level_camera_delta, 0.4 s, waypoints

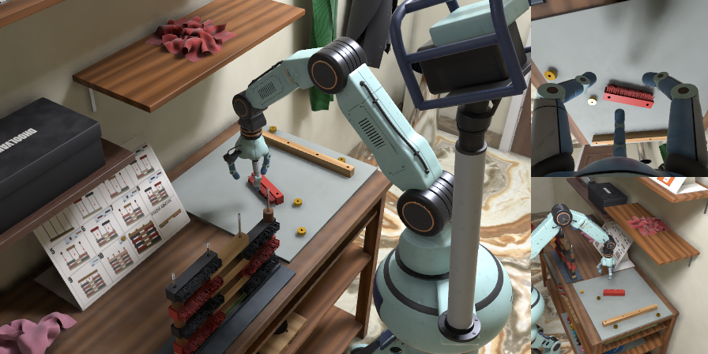R -47 1157 1489, 0 100 0, -27 0 96, 74, tips 0 -46 147, 39 23 147, -39 23 147. Base. Camera 1289, 0 61 79, 100 1 0

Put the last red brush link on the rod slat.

R521554572500529501500t500500500i500500500m500500500 B500500500
